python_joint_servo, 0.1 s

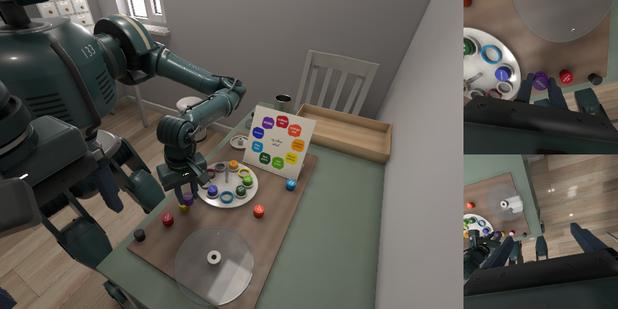R joints 116 47 -91 98 -69 105 -126, 438 -220 338, 0 0 -100, 0 -100 0, 110. L joints 65 25 -78 115 69 -99 55, 355 46 81, 1 0 -100, -51 -86 0, 28. Torso joints 370. Base. Camera 653 -244 566, -38 67 -64, 87 49 0
right.servo_j([2.022, 0.822, -1.589, 1.718, -1.213, 1.829, -2.201])
right.gripper.move(0.110)
left.servo_j([1.132, 0.433, -1.369, 2.005, 1.205, -1.735, 0.968])
left.gripper.move(0.028)
torso.move(0.370)
base.move(0.000, 0.000, 0.000)

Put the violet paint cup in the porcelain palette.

right.servo_j([2.022, 0.822, -1.589, 1.718, -1.213, 1.830, -2.200])
left.servo_j([1.119, 0.603, -1.339, 2.118, 1.234, -1.728, 0.913])
left.gripper.move(0.026)
